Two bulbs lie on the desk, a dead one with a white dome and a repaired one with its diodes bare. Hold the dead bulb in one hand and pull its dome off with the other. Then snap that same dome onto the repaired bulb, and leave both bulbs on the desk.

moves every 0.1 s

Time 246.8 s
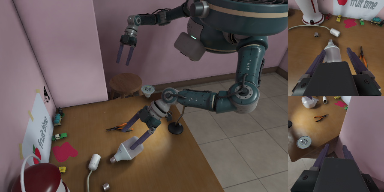C539 R469631468473574438407497537046e528593540 L482649363434572477454486588072e572594357

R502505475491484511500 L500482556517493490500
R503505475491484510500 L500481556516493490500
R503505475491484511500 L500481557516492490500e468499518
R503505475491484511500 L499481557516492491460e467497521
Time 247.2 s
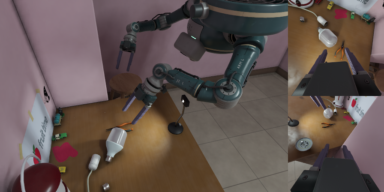C539 R470633458479562424402486516046e528599536 L482641386447584488442474577061e560594363

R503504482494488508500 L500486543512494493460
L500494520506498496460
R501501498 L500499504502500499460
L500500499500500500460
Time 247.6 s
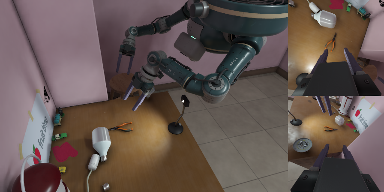C539 R471634453483556419402480507046e527601532 L482637397454588495437470571049e554593367

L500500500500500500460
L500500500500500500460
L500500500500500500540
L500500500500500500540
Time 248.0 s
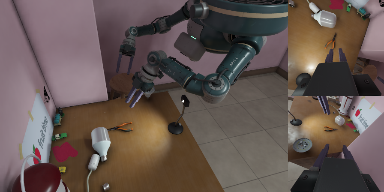C539 R471634453483556419402480507046e527601532 L482637397454588495436470571018e554593367

L500500500500500500540
L500500500500500500540
L500500500500500500540
L500500500500500500540
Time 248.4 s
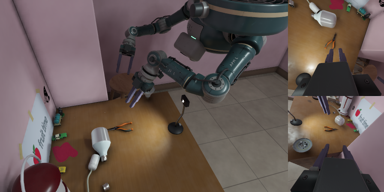C539 R471634453483556419402480507046e527601532 L482637397454588495436470571022e554593367

L500500500500500500540
L500500500500500500540
L500500500500500500540
hold
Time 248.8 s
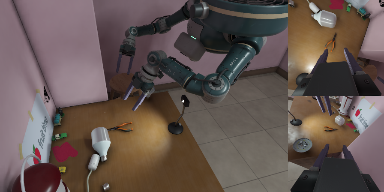C539 R471634453483556419402480507046e527601532 L482637397454588495436470571058e554593367

hold
hold
hold
hold
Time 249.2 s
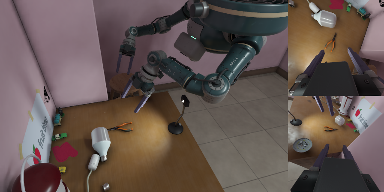C539 R471634453483556419402480507046e527601532 L482637397454588495436470571080e554593367

R501499499 L499500499498502500500
R501498497499500500500 L498499497496505499500
R502497495498499500500 L495498495492509498500
R503495493497499500500 L494498494489512497500
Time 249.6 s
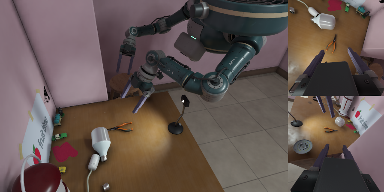C539 R472633451483555418402480506046e527602532 L481637396455589492442477579080e553592368

R504494492497499500500 L493498494488514497500
R504494491497499500500 L492498493487515497500
R504494491497498500500 L492497493487516497500
R504494491497498501500 L492497492486516497500
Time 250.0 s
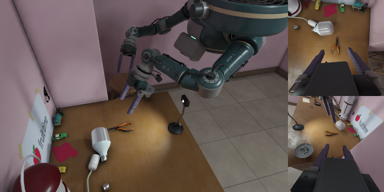C539 R473631448485551415402480505046e527602531 L478636393456589486460495592080e550589369

R504494491497499501500 L492497492486516497500
R505494491497499500500 L492497493487516497500
R504494491497499500500 L492497493487516497500
R504494491497499500500 L492497492486515497500
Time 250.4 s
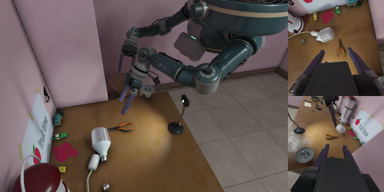C539 R475628444486548413402479505046e527603530 L475635390456587479482514597080e547586371

R504494491497499500500 L492497492486515497500
R504494491497498500500 L491497493487516497500
R504493491497498500500 L491497493487516496500
R504493491497499500500 L492497493486516496500
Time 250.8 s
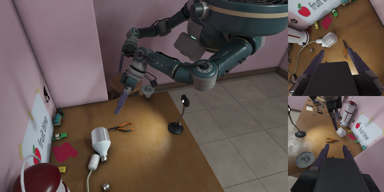C539 R476626440488544411402480504046e527604528 L471634387455585472505533594080e545584372

R504494491497499500500 L492497493486515497500
R505494491497499501500 L491497493487515497500
R504494491497499501500 L491496493487516497500
R504494491497499500500 L491496493487516497500
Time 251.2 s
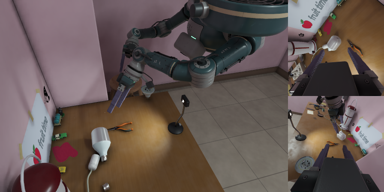C539 R478623437488540409402479503046e527605527 L468632384451581467526549583080e543582373

R504494491497498500500 L492497493487515497500
R504494491497498500500 L491497493487515497500
R504494491497499500500 L491496493486516497500
R504494491497499500500 L491496493486516497500e499493499
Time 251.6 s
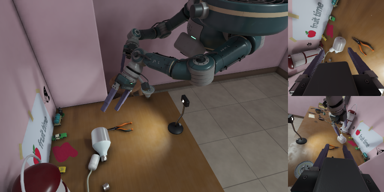C539 R480621433490536407402479502046e527606525 L464631381447577463545562564080e542580374

R505494492497499500500 L491497494487515497500e499492499
R504494493 L492497494489513497500
R503496495498499500500 L494498496492510498500
R501497496 L497498498495507499500
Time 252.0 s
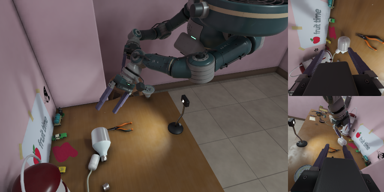C539 R481619431491534406402479501046e527606524 L461630379443573462556568547080e542578373

hold
L499500500499501500500
L499500500
hold
hold
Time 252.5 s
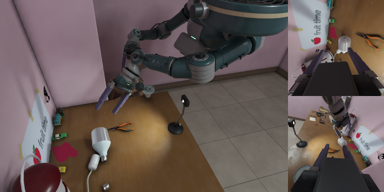C539 R481619430492533406402479501046e527606524 L461630379443573462557569544080e542577373

R500503500 L500502500
R500509500e500508501 L500509500e500509500
R501517500e500517501 L500518500e500518500
R501524500e500523501 L501525500e500524500
